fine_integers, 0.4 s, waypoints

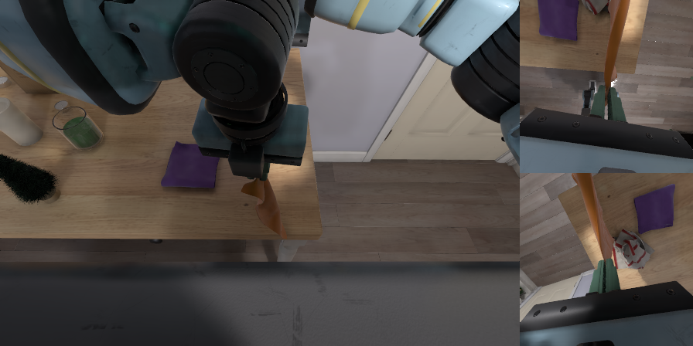R 558 -22 1033, -2 -2 -100, 15 99 -3, 2. L 356 3 1032, 12 -5 -99, -15 -99 3, 7. Base. Head 0 58. Camera 165 0 1335, 53 0 -85, 0 -100 0
55751,-2219,103278,-2340,-31111,392,224,35589,321,103194,30910,-2287,1980,693,0,0,0,-9,10178

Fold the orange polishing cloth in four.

55563,316,105837,-4127,-30959,-127,0,35842,5178,105813,31047,-4013,1967,674,-8,8,0,-8,10179
